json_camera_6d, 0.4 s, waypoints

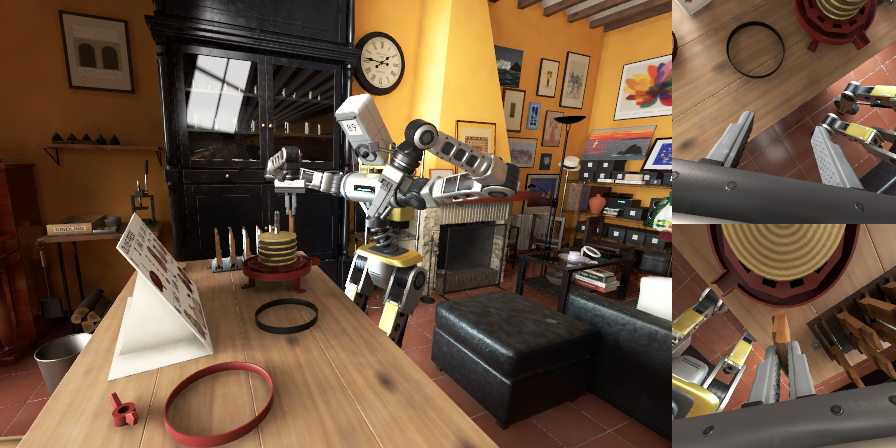R -170 -47 1177, -2 98 20, -100 -2 1, 10. L 105 -37 798, -44 82 37, 41 -18 89, 62. Base. Camera 425, 2 -98 -20
{"right": {"position": [-0.170, -0.047, 1.177], "rotation": [-0.010, 0.203, -0.979, -1.000, -0.020, 0.007], "gripper": 0.010}, "left": {"position": [0.105, -0.037, 0.798], "rotation": [-0.796, -0.545, 0.262, 0.414, -0.175, 0.893], "gripper": 0.062}, "base": [0.000, 0.000, 0.000]}

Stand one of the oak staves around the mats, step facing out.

{"right": {"position": [-0.088, -0.029, 1.092], "rotation": [-0.349, 0.178, -0.920, -0.937, -0.081, 0.340], "gripper": 0.000}, "left": {"position": [0.105, -0.037, 0.798], "rotation": [-0.796, -0.546, 0.262, 0.414, -0.176, 0.893], "gripper": 0.062}, "base": [0.000, 0.000, 0.000]}
